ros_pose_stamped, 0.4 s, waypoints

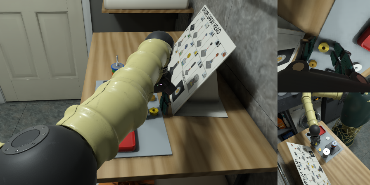R 761 103 27, 0 1 -100, -98 -19 0, 59. Camera 644 -502 540, 8 80 -59, 100 -9 2
pose: {position: {x: 0.7614, y: 0.1032, z: 0.0272}, orientation: {x: -0.772, y: 0.635, z: 0.001, w: 0.003}}
gripper: {position: 0.0588}

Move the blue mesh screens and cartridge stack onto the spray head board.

pose: {position: {x: 0.7608, y: 0.1035, z: 0.1033}, orientation: {x: -0.773, y: 0.634, z: 0.002, w: 0.002}}
